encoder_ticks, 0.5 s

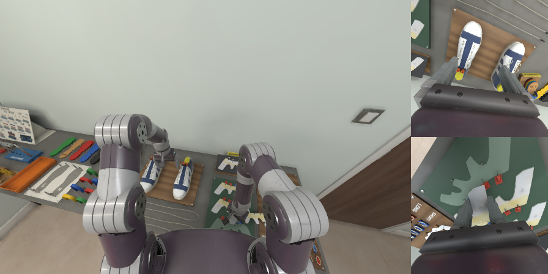R joints -11 25 60 107 3 -12 48, 265 -153 55, 0 -1 -100, 64 77 -1, 37. L joints 4 26 15 101 0 38 -4, 455 214 250, 0 0 -100, 0 100 0, 94. Torso joints 812. Base. Camera 25 2 885, 72 2 -69, 2 -100 0
1926,2331,2730,3265,2081,1913,2589,37,2090,2344,2221,3195,2047,2481,2006,94,812,0,0,2048

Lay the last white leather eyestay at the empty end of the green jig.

1610,2378,2734,3222,2047,1905,2938,33,2090,2344,2221,3194,2048,2481,2006,94,812,0,0,2048
